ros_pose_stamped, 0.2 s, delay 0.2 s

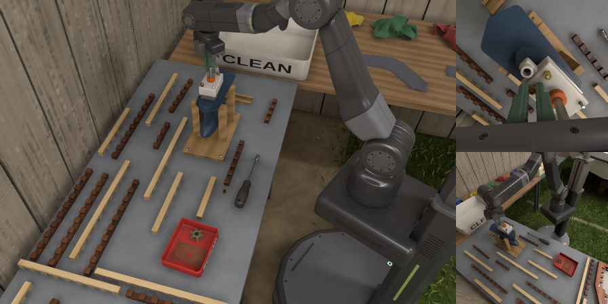R 660 33 265, 0 0 -100, -96 27 0, 9. Base. Camera -104 867 1115, 43 -52 -74, -77 -64 0
pose: {position: {x: 0.6602, y: 0.0333, z: 0.2645}, orientation: {x: 0.605, y: -0.796, z: 0.001, w: 0.002}}
gripper: {position: 0.0091}
base: {forward: 0.0000, left: 0.0000, turn_left: 0.000}

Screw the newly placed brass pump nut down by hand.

pose: {position: {x: 0.6598, y: 0.0335, z: 0.2646}, orientation: {x: 0.347, y: -0.938, z: 0.001, w: 0.000}}
gripper: {position: 0.0241}
